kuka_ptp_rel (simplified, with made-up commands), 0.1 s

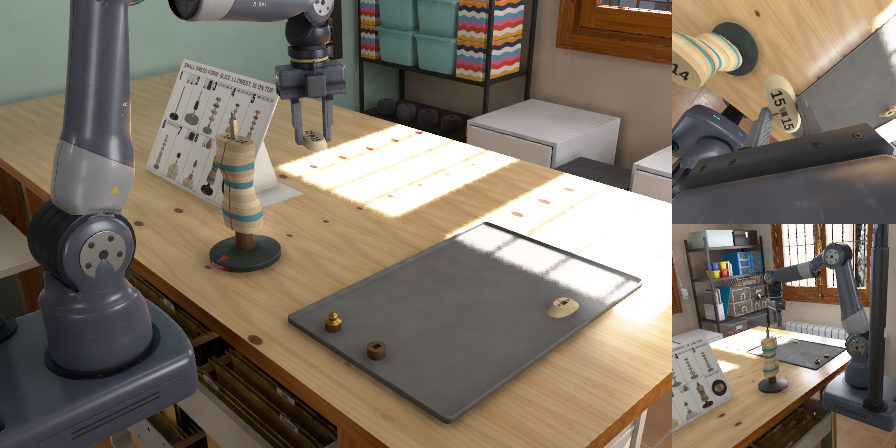R joints -4 22 78 0 81 -60, 493 31 266, 0 -1 -100, 90 -43 0, 39. Torso joints 589. Base. Camera -228 -888 647, 58 69 -43, 76 -65 -3

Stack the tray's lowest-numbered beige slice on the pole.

PTP_REL {A1 -2.99, A2 -1.48, A3 -1.03, A4 0.35, A5 2.22, A6 -2.68}
GRIP(35.0)
